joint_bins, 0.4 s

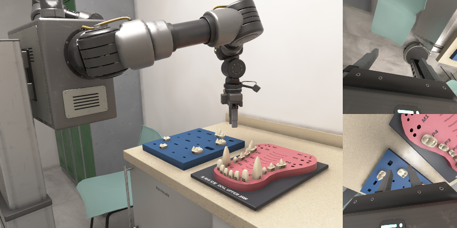R joints 102 24 -115 83 -72 13 10, 593 -232 115, 0 0 -100, -67 -74 0, 40. L joints -23 130 19 118 -63 28 140, 413 457 268, 0 0 -100, 0 -100 0, 110. Torso joints 810. Base. Camera -233 -853 400, 62 75 -23, 76 -65 -5

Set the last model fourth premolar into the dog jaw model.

127 110 125 113 131 134 189 93 128 128 128 128 128 128 128 255 129 128 128 128
